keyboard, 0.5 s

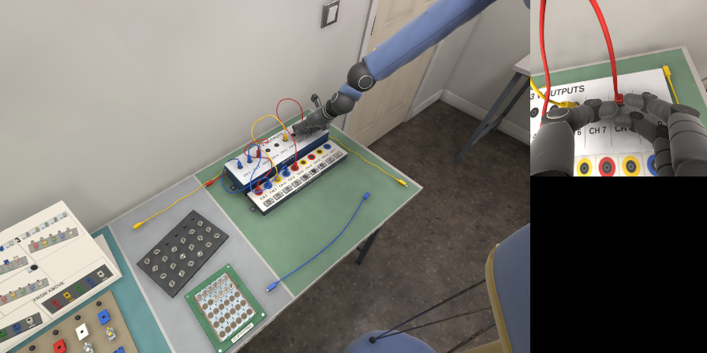R 120 833 888, -41 82 40, 86 20 48, 0, tips 0 -13 160, 15 16 161, -15 0 157. Base. Camera 921, -3 79 62, 100 4 0

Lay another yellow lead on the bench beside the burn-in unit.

> d5 r14 s4 z34 thumb 0 -14 -2 index 0 12 -1 middle 0 25 3
